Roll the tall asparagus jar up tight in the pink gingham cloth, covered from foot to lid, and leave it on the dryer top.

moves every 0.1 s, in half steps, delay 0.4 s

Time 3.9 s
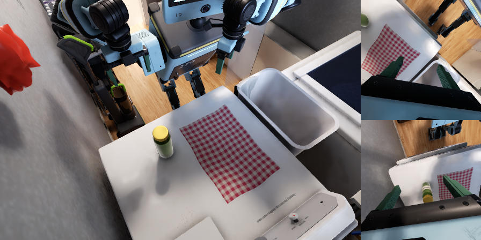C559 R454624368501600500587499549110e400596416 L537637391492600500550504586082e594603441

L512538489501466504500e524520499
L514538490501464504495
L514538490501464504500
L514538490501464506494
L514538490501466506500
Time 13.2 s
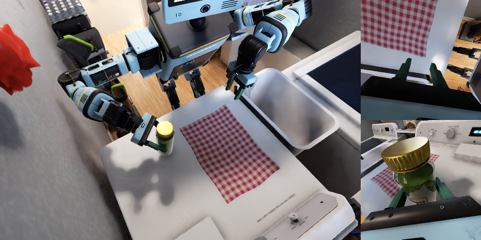C559 R485668329583548473472494404067e380656392 L548669382482598490451500587049e610615443

R545500498498488532500e567482439
R544502500498486532500e568482443
R545502498496486532500e572480447
R545504498496486532500e575474454 Le498500500
R545506498497486534500
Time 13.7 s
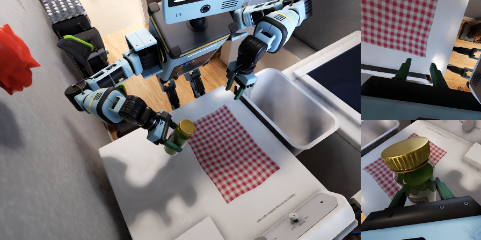C559 R497667328568571480487484402067e395655373 L548669381482598490451500587049e610615443

R545506498497488534500
R545506498496488532500
R545510498496486532500
R547512498496486532500
R547512498498486532500
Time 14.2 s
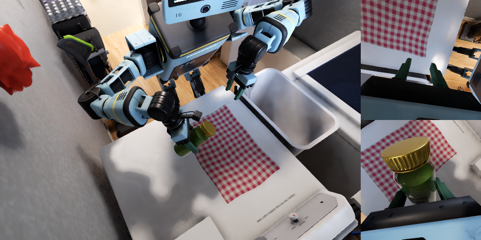C559 R509669327544588484506480402067e416649360 L548669381482598490451500587049e610615443

R547512498496486532500
R547516498495488534500
R547518496495488534500
R549516497498486532500
R549516497498486532500
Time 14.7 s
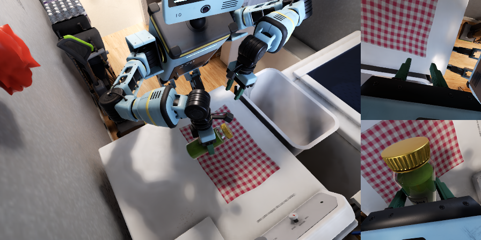C559 R521673327517597484524480405067e440643353 L548669381482598490451500587049e610615443

R547516498496488532500e598480524
R543514498496488528500e589478528
R535508497497490522500e573492526
R523506497498494516500e554502520
R512502500e527498512
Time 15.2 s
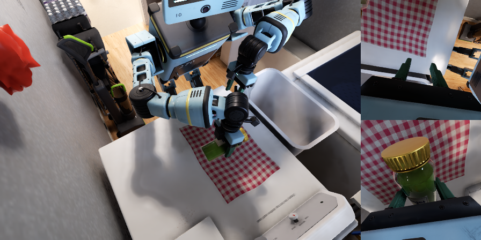C559 R534678325488597481541487409067e467639355 L548669381482598490451500587049e610615443

hold
hold
hold
hold
hold
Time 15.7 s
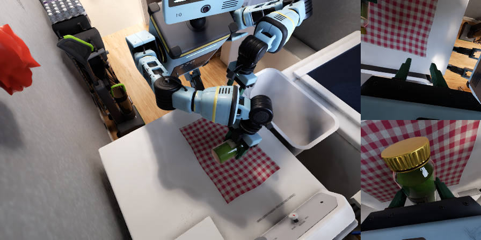C559 R543682325472593477548493413067e484637361 L548669381482598490451500587049e610615443

hold
R500494502
hold
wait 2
R490518499497498504500e492500497
R482538496497498506500e489502494
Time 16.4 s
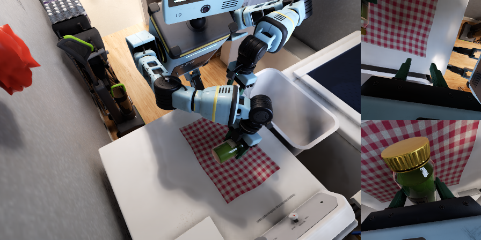C559 R542681325472593477548493413067e484637360 L548669381482598490451500587049e610615443

R484540496497500504500e489504494
R492532499500500502517
R498516502
R500504502500500500500
hold
hold
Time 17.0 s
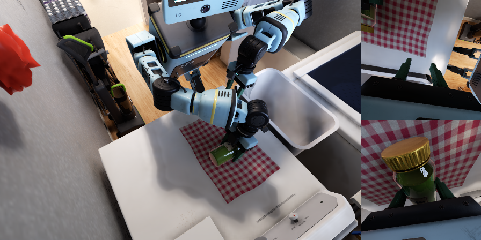C559 R540688324470592475549493413067e482638359 L548669381482598490451500587049e610615443

hold
hold
hold
hold
hold
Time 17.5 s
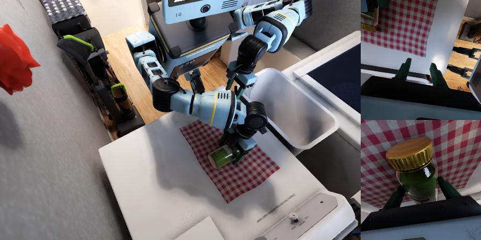C559 R539690324470592475549493413084e482639359 L548669382482598490451500587049e610615443

hold
R496474497503500494500 L497510495
R492446497508500489500 L493520493500500500497
R486426500510500483500 L491524491
R475422507515500480485 L491524491500500500497
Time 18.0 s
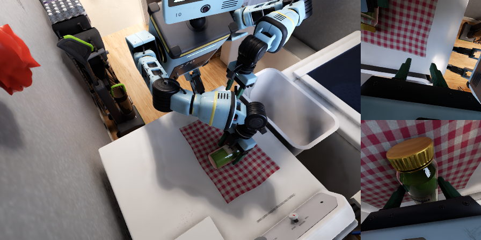C559 R539690324469592475549493413084e481639359 L548669382482598490451500587049e610615443

R453444530517498476500 L489526488
R432474551520498474481 L487530488500500500497
R421494562520500474500 L486534486
R418504565520500474488 L486536486
R420518566519500476500 L488534486
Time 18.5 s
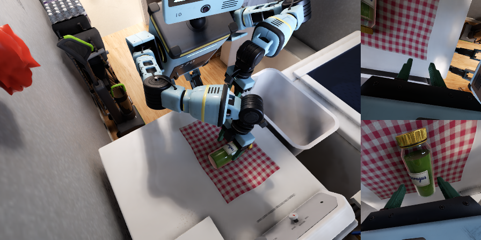C559 R536676325480596483549494413074e474633358 L546673380482598490451500587043e609617441

R423532564517500478494e379534512 L490530486500500500496
R430548557515500480500e390536519 L491526489
R439558548512500484497 L491522493
R452554538510500487500 L493518493
R468542526507500491500 L495518493
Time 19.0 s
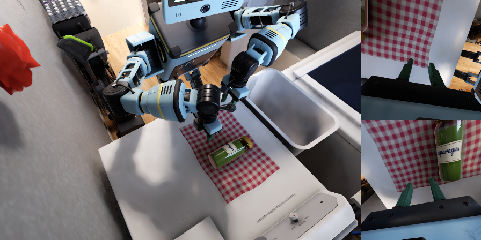C559 R514676342506600501549498413037e432638356 L543683376482598490451500587036e606622435

R484522514 L497512495
L500504498500502502497
hold
L500500500500500500500
hold
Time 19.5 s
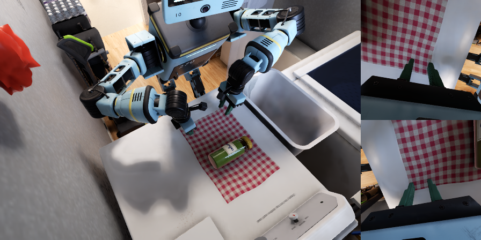C559 R501687352518598509549500413034e416646360 L541688374482598490451500587036e604624432

R498502500
hold
hold
hold
hold
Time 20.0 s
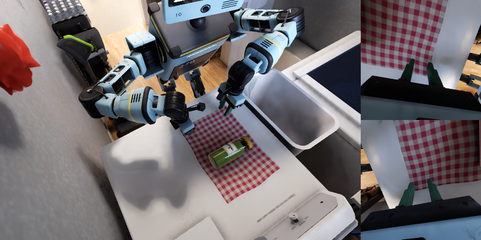C559 R500688352518598510549500413034e415647360 L541689373482598490452500588033e604625432

hold
R500500498
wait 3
R504514503 L502510500
R506524503 L504518501
R504526503 L502522500
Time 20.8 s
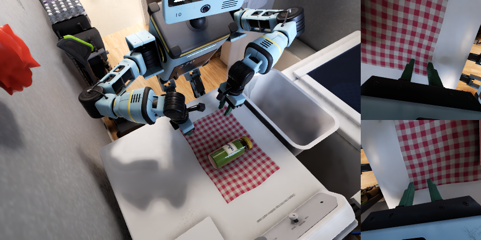C559 R500688352518598510549500413034e415647360 L541689373482598490452500588033e604625432

R502520500 L500518500
R500514500 L500514502
R500508500500500500490 L500508500500500500491
R501504496 L503504496
R503504494500500500490 L503504494500500500490
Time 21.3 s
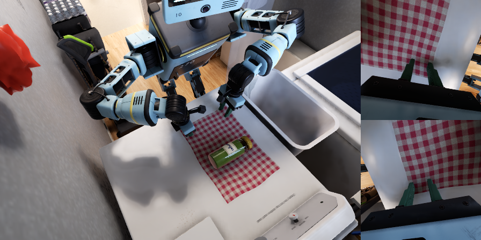C559 R501693352518598510549500413034e415648360 L541693373482598490452500588033e605626432

R505504493500500500490 L505504493500500500490
R505504491500500500490 L505504491500500500491
R503504490500500500493 L505504491500500500493
R503504492500500500493 L503504492500500500495
R503504492 L503504492
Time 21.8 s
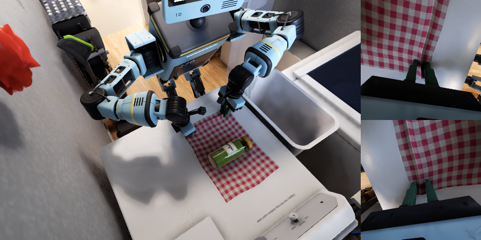C559 R502694352518598510549500413016e415649360 L542694373482598490452500588014e605627431

R503504494502500500495 L503504494
hold
hold
hold
R500502498 L502502498
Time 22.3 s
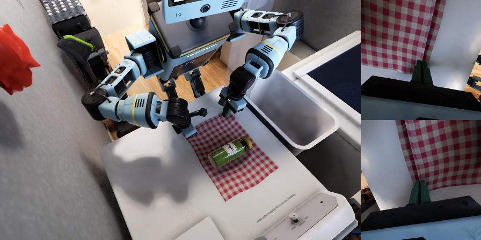C559 R503694350518598510549500413002e416649359 L543694371481598490452500588002e605628431

R501496496 L502496498e496490501
R503476490 L505476491
R508452483498500500500 L511452481
R514432472496500499500 L516432472496500497500
R519420464494500497500e525466495 L521420465493500495500
R522416457491500495500e527458498 L524416459491500495500
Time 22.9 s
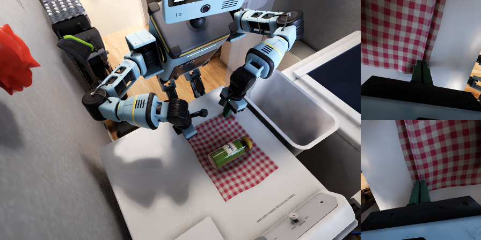C559 R503693349518598511549500413002e417649359 L543693370481598490452500588002e605627431

R525420453487500494500 L527418453489500492500
R530430442483500492500 L532426440485500490500
R536444428481500489500 L538444429481500489500
R542458417477502489500 L544460417477500489500
R546476413475502489500 L546476413476500487500
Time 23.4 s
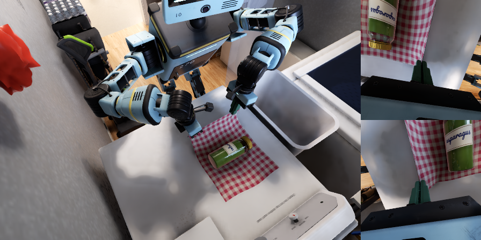C559 R508673340521598505549494413002e423642358 L548673361484598485452506587002e602622432

R546498413474500486500 L548496412474500486500e476510483
R544514413472500484500 L546514412472500486500e480516481
R539532421472502486500 L541532421474500486500
R533546434475502489500 L535546434476500487500
R525554451481500491500e501528494 L527554451481500489500
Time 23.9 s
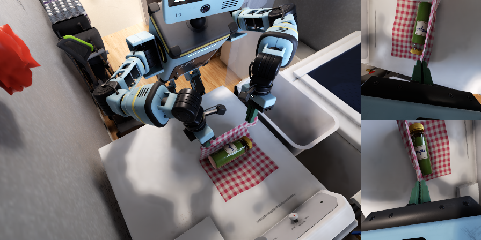C559 R519662320531594488547473416002e434637356 L559661341494594467454527584002e594620429

R517558464487500492500e497524495 L519558466487500494500
R511556477 L511554477
R506550485 L508548485
R503528492498500500500 L505528491
L502512498
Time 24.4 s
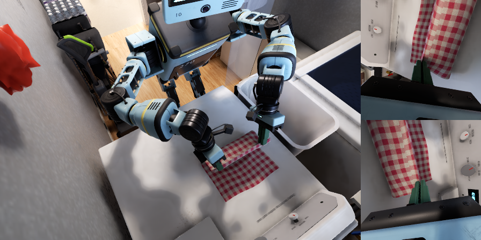C559 R529671303541586470544452424002e438642354 L569671324504586449458548577002e592626424

L500502502
hold
hold
hold
hold
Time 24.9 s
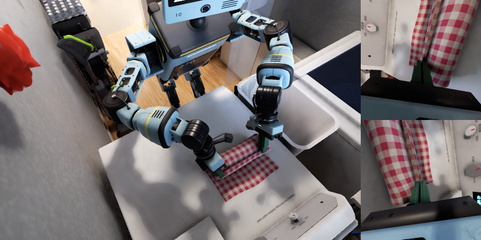C559 R530679300542585468543450425002e439646353 L570679321505585447458550576002e592631423

hold
R501498496500500500510 L503498496500500498508
R503498492500500500522 L505496495500500498522
R505496493 L503496492500500500500
R503494494 L501494494
R496476501 L499474506
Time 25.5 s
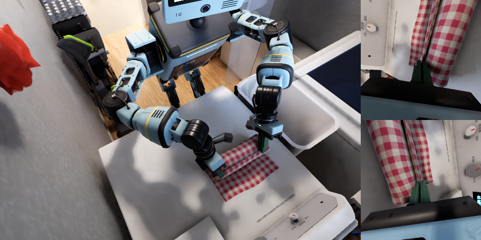C559 R530679300542585468543450425008e439646353 L571679321505585447458550576010e592631422

R490458513498500500506 L501452522500500500512
R493454533496502501500 L510440548502500500500
R501462551495504505509 L521442569504500501516
R513474564493506507500 L533452585504500503500
R520488573493508509511 L538462594506500503517
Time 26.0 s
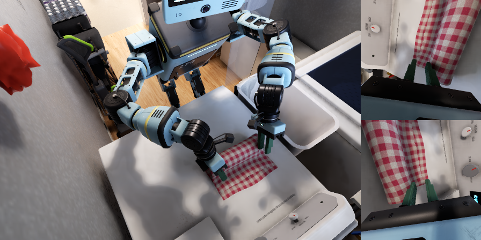C559 R530676299542585468543450425030e440645353 L571675321505585447458550576031e591631422

R524508576493508509500 L539466596506500503500e566462576
R524522572491506509512 L537466596506500503516
R520536563493506509500 L538466594508500503500e563490571
R517540555495506507508 L534468589508500503509e562510563
R514540544495506507500e522496499 L531476571506500503500e552520548
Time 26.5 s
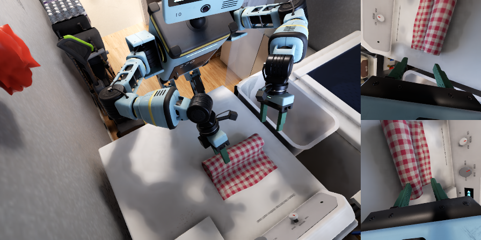C559 R532669315536584460541448426050e437639354 L578662341504586450458547577067e606619437

R510532534497504506500e520494499 L523482552e538520533
R505516519 L510490528e520512517
R501506504500500502500
L500502500
R500500498500500500500
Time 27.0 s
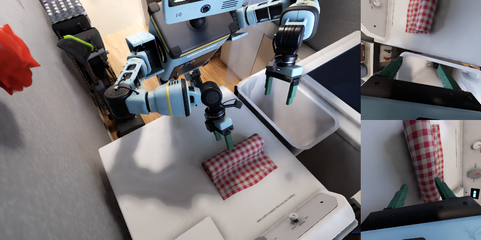C559 R536678330528584453541445427071e443638354 L586654364502588453457543579090e621617455

hold
R505508493
R508518485
R508520485
R506514487
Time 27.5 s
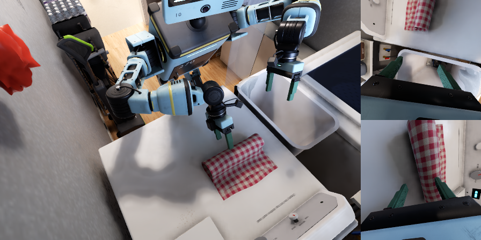C559 R537680331527584453541446427071e444638354 L587653366502589454456542579090e624618457

R511506481
R514502472
R519502464
R522504461
R522508459
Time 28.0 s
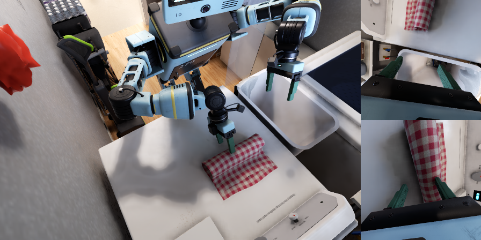C559 R539682328527584452541445427071e446640353 L587653366502589454456542579090e624618457

R522510459
R522512461
R519510462
R514502474
R508494485
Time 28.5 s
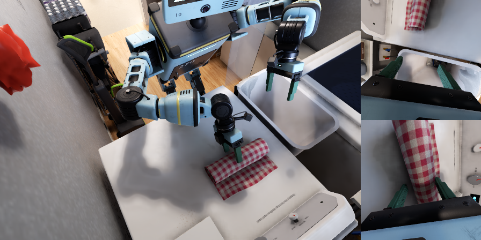C559 R544683318527584452541445427071e451641353 L587653366502589454456542579090e624618457

R505488491
R505486491
R506486489
R506486489
R506484487
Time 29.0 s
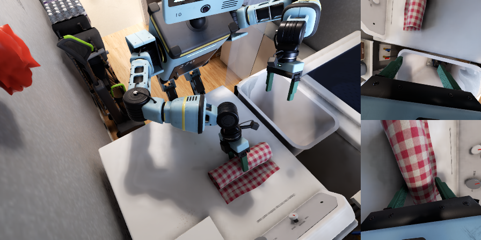C559 R548684311527584453541446427071e457643353 L587653366502589454456542579090e624618457

R508486487
R508488487
R506492487498500500500
R500502498491500495500
R495516509483500492500
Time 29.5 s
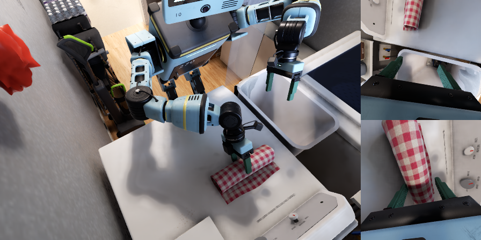C559 R550680308527584453541446427071e459641353 L587653366502589454456542579090e624618457

R495524503481500491500
R503522494485500492500e484508498
R508506489491500495500
R510486487
R510478483
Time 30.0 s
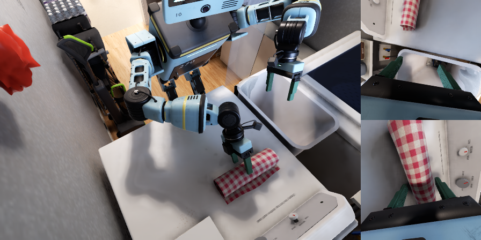C559 R550681307531577445538437433071e457643353 L587653366502589454456542579090e624618457

R511478479
R511478475
R513480476
R511484479
R508488485
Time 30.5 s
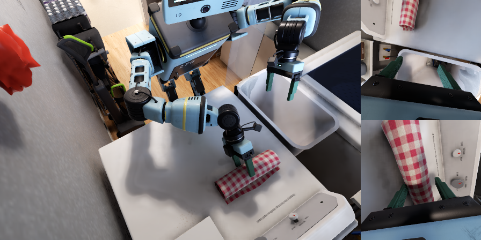C559 R552679304533574442537433435071e458642353 L587653366502589454456542579090e624618457

R506492489
R505496491
hold
hold
hold
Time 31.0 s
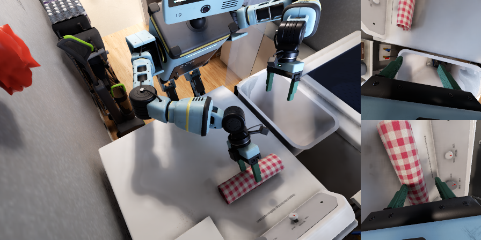C559 R555675298533574442537433435071e463641354 L587653366502589454456542579090e624618457

hold
R497500504
R495500507
R495498509
R494498511
R492498513
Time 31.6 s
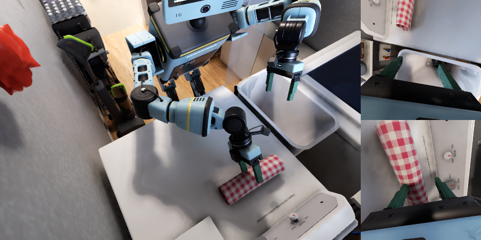C559 R556674298533574442537433435071e464641354 L587653366502589454456542579090e624618457

R490496517
R486488526
R481476536502500500503
R467464546
R456454555504500501507
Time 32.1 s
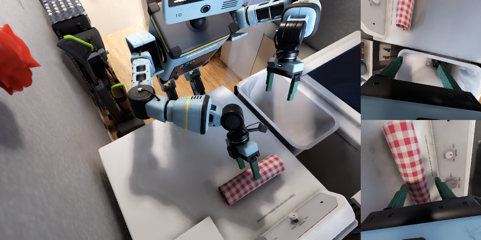C559 R554674302533574442537433436071e460640354 L587653366502589454456542579090e624618457

R448446555508500503500e450462511
R444444553511500506506
R445446551511500506500
R447450545511500506504
R457458536509500505500
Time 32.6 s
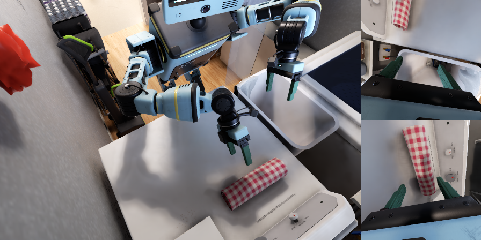C559 R545665313533575443537434434081e452636354 L587653366502589454456542579090e624618457

R470470526
R484486514504500503500
hold
hold
hold
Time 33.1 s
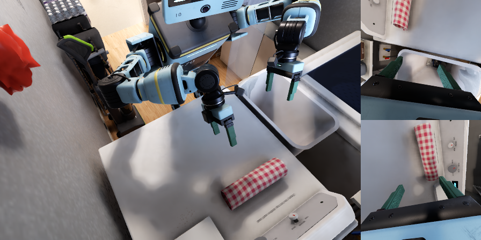C559 R531652325529581449540442429091e440628358 L587653366502589454456542579090e624618457

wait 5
R500498500
hold
hold
hold
hold
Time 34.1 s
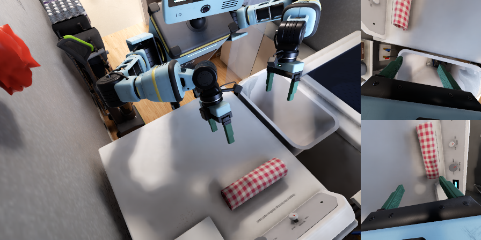C559 R530652325528582450540443428091e440628358 L587653366502589454456542579090e624618457

hold
hold
hold
hold
hold
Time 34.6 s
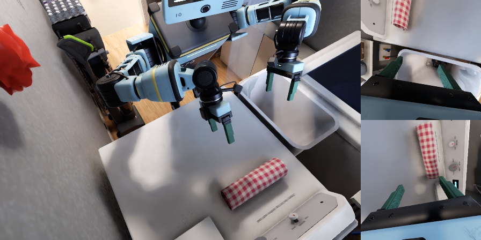C559 R530651325528582450540443428091e440627358 L587653366502589454456542579090e624618457

hold
hold
hold
hold
hold
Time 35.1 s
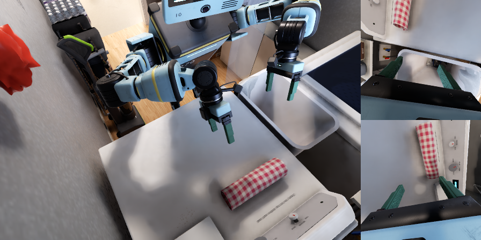C559 R530651325528582450540443428091e440627358 L587653366502589454456542579090e624618457

done
